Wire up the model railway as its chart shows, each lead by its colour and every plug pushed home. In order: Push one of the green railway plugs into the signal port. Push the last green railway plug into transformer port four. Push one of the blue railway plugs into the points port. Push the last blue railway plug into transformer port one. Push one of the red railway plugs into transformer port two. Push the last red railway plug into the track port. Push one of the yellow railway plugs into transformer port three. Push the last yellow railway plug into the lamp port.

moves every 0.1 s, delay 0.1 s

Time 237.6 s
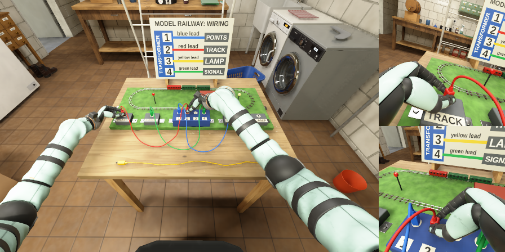C549 R498620376433574496506510599003t513527604i514546606m506538553e561598290 L422626375578548539543505410001t517470604i514451605m506462553e397605263 E500540

R499501499t500499500 L502500499t500501500i500499500
R500496499t500499500i500502500 L501496499t500501500i500498500
R502493498t500499500 L499494498t500502500i500498500
R504492498t500496500i499507500m500500501 L497493496t499505500i499495500m500500501
R509488498t500491499i499511499m500498503 L492490493t497508500i499493500m500501504
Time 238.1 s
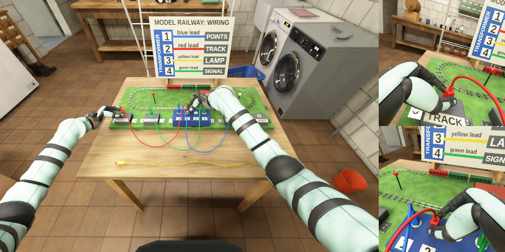C549 R499620375433575496506510599007t513523605i514549606m506538553e562597289 L422625373578549539542504410006t517474604i513448605m506462553e396605261 E500540

R513482499t500494500i499510500m500499506 L488486492m500501503
R515476500t500498500 L484481491t497504500i500496500m500501506
R517472500t500502500i500502500m499500505 L482478490t498501500
R514473499t500502500m499500504 L486477491m500500505
R510476499m500500502 L491479493m500500502
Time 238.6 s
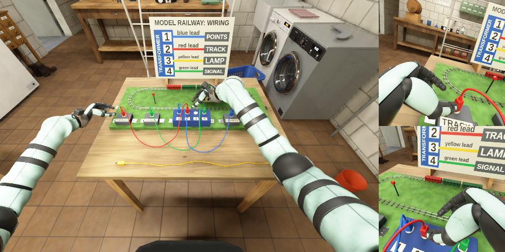C549 R505610375433575496506510599018t513518604i513560606m506536559e567595290 L414618370578549539543504410016t513481604i513441605m506464559e390601257 E500540

R506486499m500501502 L495488496m500500502
R503495500 L499495498
hold
hold
R504499495500499498500 L503497496500501503500
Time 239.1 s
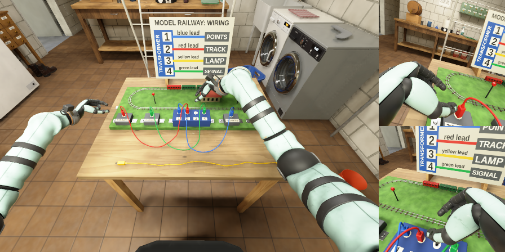C549 R508604376433575496506510599017t513519604i513560605m505537562e569593291 L411613368578549539543504410016t513481604i513440605m506464562e387599256 E500540

R509499492501499496500 L505495493499501506500
R513499489501499494500 L506492491498501509500
R517500486501499493500 L508491489498502512500
R520500484501498491500 L509490486498503514500
R522500483501498490500 L510489484497503516500
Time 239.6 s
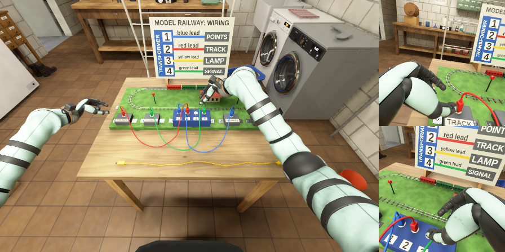C549 R514604371442581496505508600017t513519604i513560605m505537562e575595289 L414611364570562536539508408016t513481604i513440605m506464562e382594253 E500540

R523501482501498489500 L511489484497503517500
R523501482501498489500 L511490484497504517500
R523502482500497488500 L511493485496504517500
R522502482500497488500 L511495485496503517500
R521502483501498489500 L510497485497503517500
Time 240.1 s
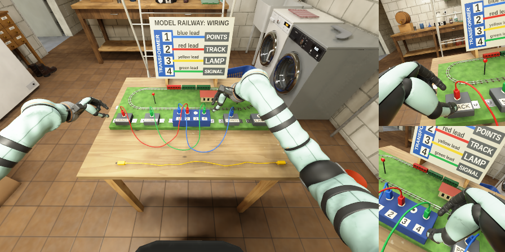C549 R527606361460592496502505600017t513519604i513560605m505537562e585596285 L418607356548583528530514406016t513481604i513440605m506464562e377587253 E500540

R520503484501498489500 L510499486497503517500
R520504484500498489500 L510501486497503517500
R520503485500498489500 L510502487497503516500
R519503484501498489500 L510503487496503517500
R519504484501497489500 L510504486496504517500
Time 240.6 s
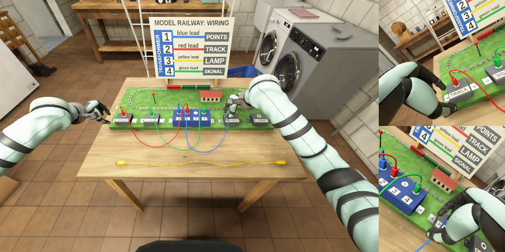C549 R537608354479598497500503600017t513519604i513560605m505537562e592596281 L422608349523595522521517404016t513481604i513440605m506464562e377584255 E500540

R519504485501497488500 L510503486497504517500
R519503484501498488500 L510503486497503517500
R519503484501498489500 L510504486496503517500
R519504484500498489500 L510504487496503517500
R519504485500498489500 L510504487497503517500
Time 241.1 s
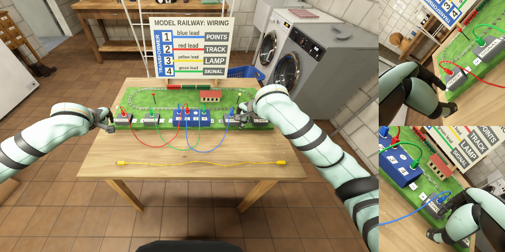C549 R549611345503600500495500600017t513519604i513560605m505537562e602595275 L426612341489598514508515402016t513481604i513440605m506464562e380583261 E500540

R519504485501498489500 L510504486497503517500
R519504484501498489500 L510505486497503517500
R519505483501498489500 L510506485497502517500
R521507483501498488500 L510508484496502517500
R523510481501498488500 L510510484496503517500
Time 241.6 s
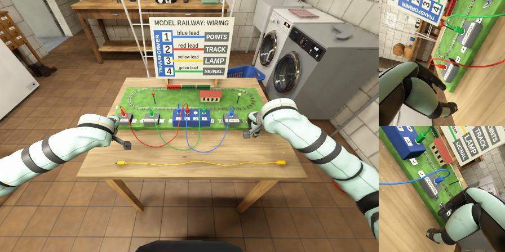C549 R560614337521598502492499600017t513519604i513560605m505537562e608594269 L430615334461591511500512401016t513481604i513440605m506464562e384586266 E500540

R526514479501499489500 L511514482497503517500
R528518477501499490500 L512519480497503516500
R528519477500498490500 L512520480497502514500
R526518480500498491500 L511518482498502513500
R522516483501499493500 L509517484498502510500
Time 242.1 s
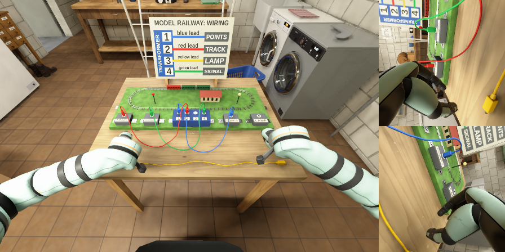C549 R576624325542590506488500599017t513519604i513560605m505537562e619593253 L436624324434575509491504400016t513481604i513440605m506464562e395599268 E500540

R518514485501500495500 L507514487499501508500
R513510488500500496500 L505511489499501506500
R509507492500499497500 L504507492499501504500e506506499
R505503496 L502503496e504502501
L500500498500500501500e502500501
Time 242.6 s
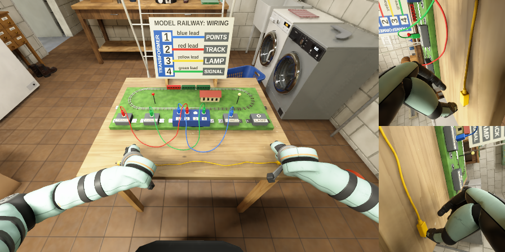C549 R584631320549587507486500599017t513519604i513560605m505537562e623591246 L439631318425566509488500401016t513481604i513440605m506464562e399604266 E500540

hold
hold
hold
hold
R499499499 L499500499
R498499499 L498500499
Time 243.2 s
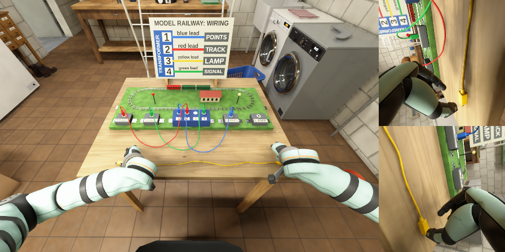C549 R584631320549587507486500599017t513519604i513560605m505537562e623591246 L439631318425565509488500401016t513481604i513440605m506464562e399604266 E500540

hold
hold
hold
R502504499500501500500t500505500i500496500 L497505500500499500500t500495500i500505500
R505510499 L495511500
R505512499500500499500t500505500i500496500 L494512500500499500500t500495500i500505500
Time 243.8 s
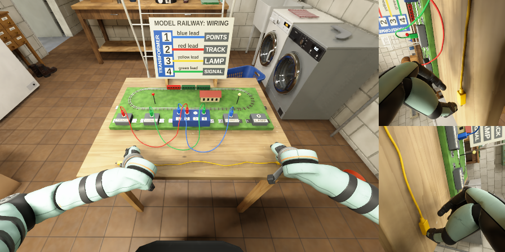C549 R585633320549587507487500599014t513521605i513558605m505537562e623592245 L438633318425565508489500401013t513479604i513443605m506464562e398603266 E500540

R504511499t500504500i500495500 L495510500t500496500i500505500
R502509499t500504500 L496508500t500496500i500505500
R501506499t500504500i500495500 L497505500t500496500i501506500
Rt500504500i500495500 L499502499t500496500i501506500
Rt500505500i500495500 Lt500499500i500502500
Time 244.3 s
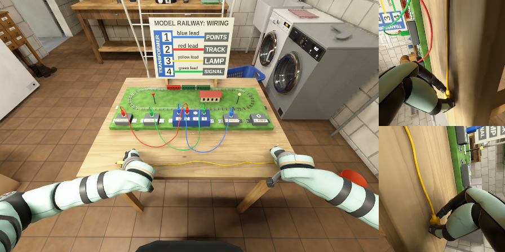C549 R587638320550586507487500599005t513527605i513552605m505537562e623593244 L436638319425565508490500400004t513473605i513449606m506464562e397602267 E500540

R501500499t500502500i500498500 Lt501495498i501506497m500500499
Rt501505498i501494498m500500499 Lt501490496i502511495m500500497
Rt501510496i502489496m500500497 Lt501487495i502514494
Rt502514495i503485494 Li502512496m500500497
Rt501513496m500500497 Lm500500497
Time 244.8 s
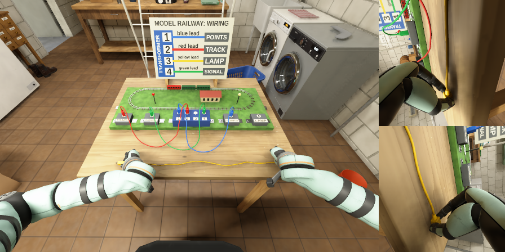C549 R587638320550586507487500599002t513529604i513550606m505537561e623593244 L436639319425565508490500401002t513472604i513452605m506464560e397602267 E500540

Rm500500497 Lt502489497i502510497
Lt501494498i501506498m500500497
R499497499500501501500m500500497 L500496500500500498500t501495499i500505499
R498492499500501504500 L502490500499500496500t501493498i501506498m500500498e498495503
R497484501501502507500t502511496i501489496m500500498 L505483501499500493500t501494499i501505498m500499498e498494504
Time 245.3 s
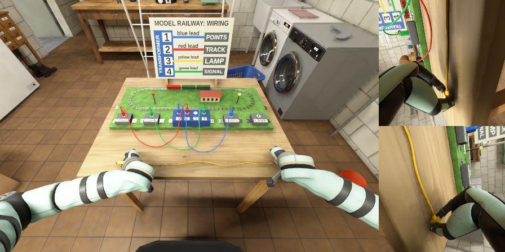C549 R586637320549587507488499599002t512529604i514549605m505537556e623592243 L436638319426567507490500400003t513473604i513451606m506464556e396601267 E500540

R497479502502503509500t502507498i500493498m500500498 L507476502500500490500e498495504
R497476505502503512500t502506498i500494498m500500498 L510472505500499488500e500495506
R497476509503503515500 L514470510500499486500t501494498i501506498
R498478513503504516500 L517470514500500484500i501505498
R501482515503505517500m500500501 L519472516500500483500
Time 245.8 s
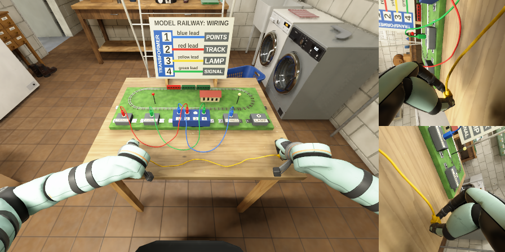C549 R584627323528596508494493600003t513528604i513550605m505537554e626586244 L443625323443582506491502400003t513472604i514451605m506463554e397598271 E500540

R501484518504504517500 L521474518500500483500
R501486519504504517500 L521475519500499483500t501495499i500505499m500500501
R502487519504504517500 L521475520500499483500
R502488518504504517500 L521476520500500483500
R502488519504505517500t502507498 L522477520500500482500t501493498i501507498
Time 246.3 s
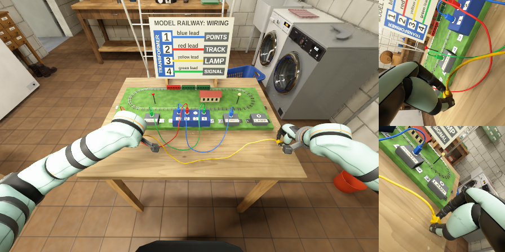C549 R584619334497599513506488599003t513528604i513550605m505537555e626585244 L455612333472596505493503400003t513472604i513450605m506463555e403594279 E500540

R502488519504505516500t502509498i501492498m500500499 L522478520500500482500t501492497i501508497m500500499
R502489519504504516500t502507498i501494498 L522479520501500483500t501491497i502510497m500500498
R501491520503504517500t501507498 L522480520501500483500t501490497i502511496
R501492521503505517500 L524484522500500483500t501488497i502512496
R500494522504505517500t501508498i501493498 L526489524500499483500t502487496i502512495
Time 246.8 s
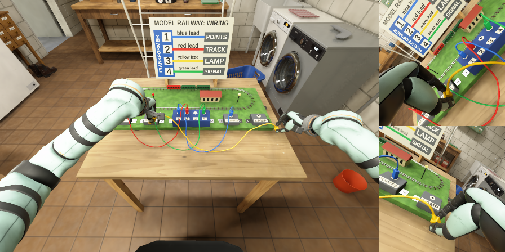C549 R584614346467592520519486597003t513529604i513550605m505537554e624589247 L469601345505600504495505400002t513472604i514451605m506463553e410592286 E500540

R499496523504505517500t501509497i501491497 L529492525501499482500
R499497524504504516500t501511497i502490497 L530496525501500482500
R499499524504504516500t501512496i502488496m500500499 L531499526501500483500t501487496
R498500525504505517500t501513496i502487496 L532500527501499483500
R498502525504505516500t502513495i502486495 L531504526500499482500
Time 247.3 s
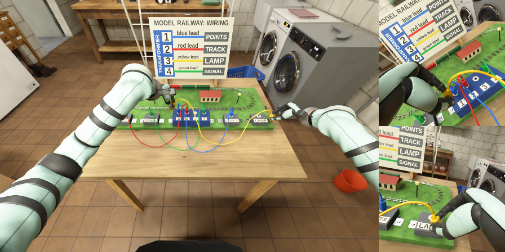C549 R583613360441576529531488594002t513529604i513550605m505537553e617595254 L488598360536593504497505400002t514472604i514451605m506463553e424593290 E500540

R498504523504505516500 L530508525501499483500
R497506520503505514500i502487495 L525515521501499485500
R498509515503504512500 L519523516501499487500
R498510510503503509500 L513527510501499490500
R498510506502502506500t501511496i502489496 L508526505501500493500
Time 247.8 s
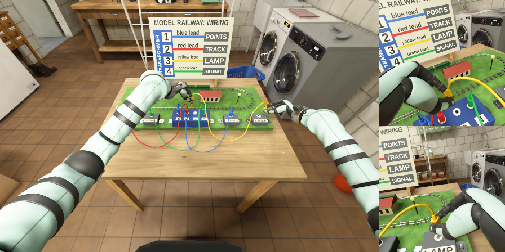C549 R582616371426557537540493591002t513529604i513549605m505537553e610600259 L502604372559580504499505400002t513472604i514451605m506463553e433595290 E500540

R499508503501501504500t501507498i501493498 L504522503501500496500
R499505501501501502500t501506498i501495498 L502516501501499497500t502489497i501510497
R499502500500501501500m500500501 L501509500t502494498i500506498
R498500499 L500503499t501495499i500504499
Lm500500501
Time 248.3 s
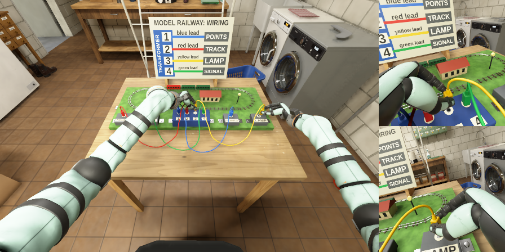C549 R582621373423550540543495590003t513529604i513550605m505537553e606603261 L505615374566575505500506400003t514472604i513451605m506463553e436599288 E500540

hold
Lt501494498
hold
hold
hold
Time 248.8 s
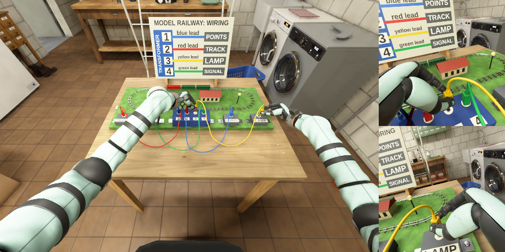C549 R582621373423550540543495590003t513529604i513550605m505537554e606603261 L505615374566575505500506400003t514472604i513450605m506463554e436599288 E500540

hold
R498497499501500501500 L498500498500500497500
R497498499502500502500 L498502498501500495500
R497500499 L498502499
R498502499 L499503499t500495499i501507498m500500501
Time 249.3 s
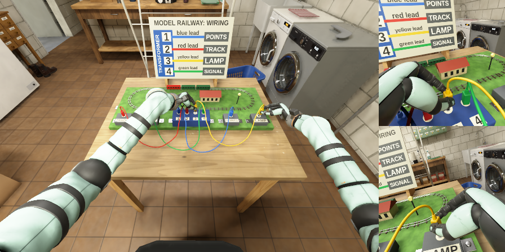C549 R581621373422549540543494590003t513529604i513550605m505537554e605604261 L505616374568573505501507400003t514472604i513450605m506463554e435600287 E500540

R499502499 L499504498
R499502499 L499503498
L499501499t500493498i501507498
Lt500491497i501508497m499500500
R499499500t501507498i501492498 Lt500490497i501510497m499500499
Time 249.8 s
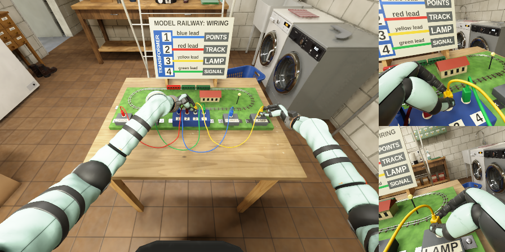C549 R581623374422548540543494590002t513529604i513550605m505537554e604605261 L505618374569572506501507400003t513473605i513451605m506463554e436601287 E500540

Rt501509498i501491498 Lt501489496i502511496
Rt501510497i501489497m500500499 Lt501487496i502512496
Rt501514496i502486495 Lt501484495i503516494
R499499499499500501500t502520492i504480491 L500500500498500500500t502478491i504521490
R499500499t502522491i504478490 L500500500497500501500t502477491i504522490
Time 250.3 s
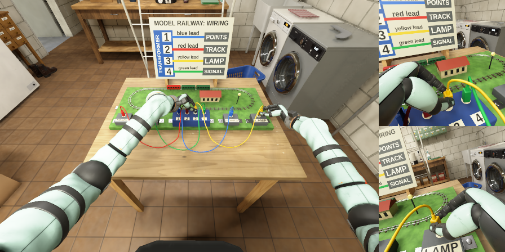C549 R581623374422548540543494590002t513529604i513550605m505537553e604605261 L505618374569573505501507400002t513472604i514452605m505463553e436600287 E500540

R499501500499500500500i504478490 L500501500498500502500i503522489
R499502500t502522491 L500503500499500502500m500499500
R499503499499500498500 L500504499500500502500
R499504500 L500505499500500502500
R498506500499500498500 L499507500
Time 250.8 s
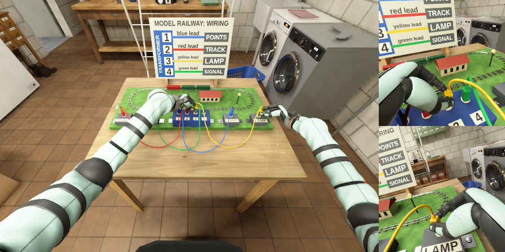C549 R581623374422549540543495590001t514530604i514549605m505537553e604604262 L505618375567575504500504400002t513472604i515452605m505462552e437599288 E500540

R498508500 L499509501
R499509500 L499511501
R499510500 L499512501
R499509501 L500511501
hold
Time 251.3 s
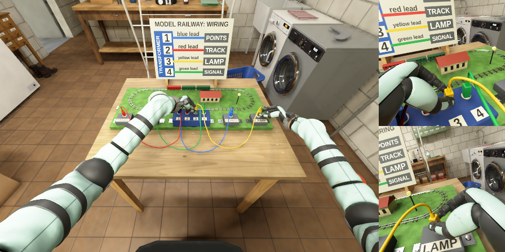C549 R581626375423550540543495590001t515530604i515550606m505537553e603605263 L506621376566575504500505400002t513472604i515453605m505462552e438600289 E500540

hold
hold
hold
hold
L499502499
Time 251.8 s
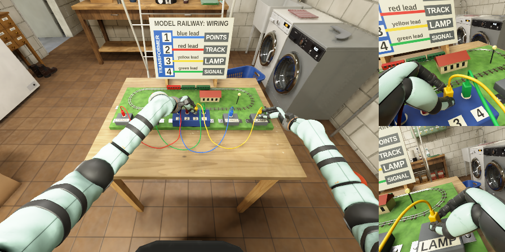C549 R581627374423550539543495590001t515530604i514549606m505537553e603605263 L506621375566575504500505400002t514472604i515453605m505462552e438600288 E500540

L498500500499500498500
L498499500
L498498500500500498500
hold
hold
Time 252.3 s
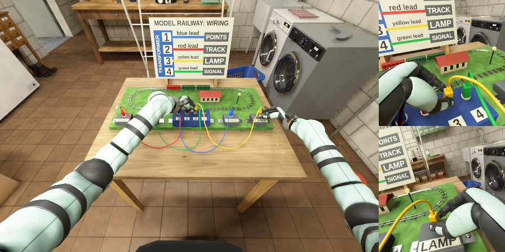C549 R581627374423550539543495590001t515530604i514549606m505537553e603605262 L505621375567574503500504400002t513472604i515453605m505462552e437600287 E500540

L498499500498500498500
L497500501496500496500
L498501501497500497500
L498502500
L498504500499500499500
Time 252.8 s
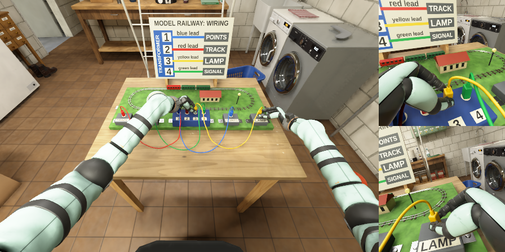C549 R581627374423550539543495590001t515530604i514549606m505537553e603605262 L505621375570572501501500400002t513472604i515453605m505462552e437599288 E500540

L498506500
L498508500
L498511500
L498512500
L498513500
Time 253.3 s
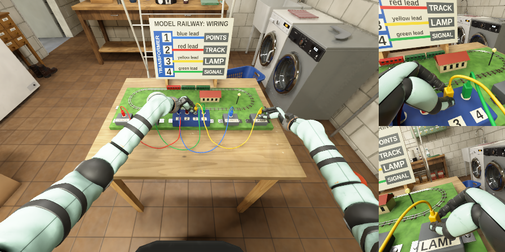C549 R581627375423550539543495590001t514530604i514549606m505537553e603605263 L505621376570571501501500400002t514472605i515453605m506462551e437599289 E500540

L498513500
L498513500
hold
hold
Rt500516494i502482493 L498508500m500500502
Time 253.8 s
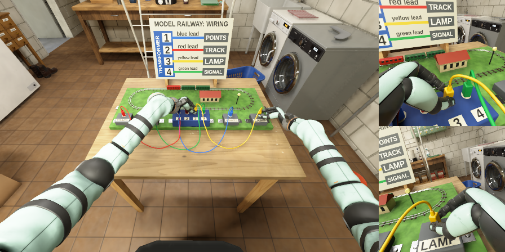C549 R581627375423550540543495590001t514530604i514549606m505537553e603605264 L505622376570572501501501400002t514472605i515453605m506462550e438599289 E500540

R499499501t500506498i500494498 L498505500t500484494i501514494m500501503
R499498500t500499500i500501500 L498502500t499498499i499499499m499501506
R499497500t500499500i500501500 L498500500t499508500i498489500m499501510
R500497499t500498500i500501500 L497499499t499509500i499488500
R503495498t500498500i500502500 L495497499t500509500i499489501m499499508
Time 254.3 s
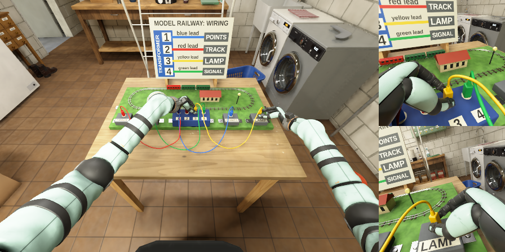C549 R581626374423550539543495590004t514528605i514551606m505537553e603605262 L505621375570572500501500400005t513474604i514449605m506465554e437599288 E500540

R507490495t500495500i500505500m500500501 L490491499t500504500i500496500m499499505
R510484491t499491499i499508499m500499505 L484485498500500500500t500501500m499499505
R513477487499500498500t499493500m500500505 L478477494i500501500m500498504
R514471484498499496500m500500505 L472472490501499501500m500498503
R511464482497499494500m500500505 L467471483503497503500
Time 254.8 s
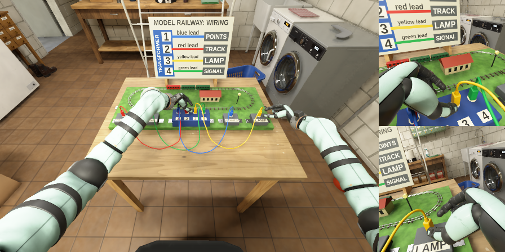C550 R587619369424552539543495590016t513519604i513559605m505537558e611600256 L498614373569572501501500400017t513482605i513440605m505463565e429599286 E500540

R508460480496500491500 L465472477504497505500m500500499
R505463479495500490500 L464474474504497506500
R504468479494499490500m500500501 L464477474504496506500
R504474479494499489500 L463480474504496506500m500500498
R503478479494499489500 L463481474504496506500
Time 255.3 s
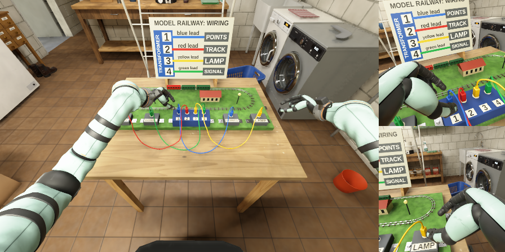C549 R592602360433566534542496591017t513518605i513560605m505536562e623588251 L481602363562578511508508401017t513481605i513440605m505463565e415602280 E500540

R503482481494499490500 L467483475503496506500
R503484483495500492500 L471485478503497505500
R503487485496500493500 L475488482503498504500
R502489488497499494500 L479489485502498504500
R501491491497499495500 L483491488501498503500
